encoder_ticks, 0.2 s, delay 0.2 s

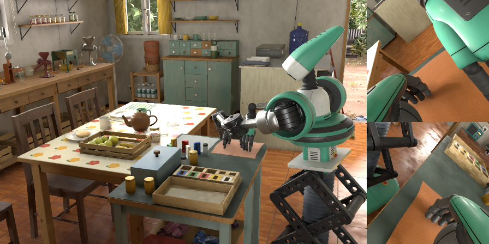R joints 69 59 -77 95 112 -71 -82, 434 -200 818, 0 0 -100, -31 95 0, 59, tips 15 10 125, 21 84 125, 4 84 125, -13 85 122, -27 87 109. L joints 75 -6 -76 42 83 -52 -33, 571 -166 817, -1 -1 -100, -29 96 0, 60, tips 15 -9 125, 21 -85 126, 4 -85 125, -13 -85 122, -28 -87 109. Torso joints 241. Base. Camera -541 1618 1594, 60 -75 -29, -78 -62 -2
2831,2723,1168,3130,3319,1243,1109,59,15,10,125,21,84,125,4,84,125,-13,85,122,-27,87,109,2903,1978,1182,2531,2997,1460,1667,60,15,-9,125,21,-85,126,4,-85,125,-13,-85,122,-28,-87,109,241,0,0,2048

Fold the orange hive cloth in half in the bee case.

2827,2720,1166,3125,3318,1246,1105,61,16,10,125,21,83,125,4,84,125,-13,83,122,-27,85,109,2903,1974,1175,2520,3006,1466,1660,61,15,-10,125,21,-84,126,4,-83,125,-13,-83,122,-27,-84,109,241,0,0,2048
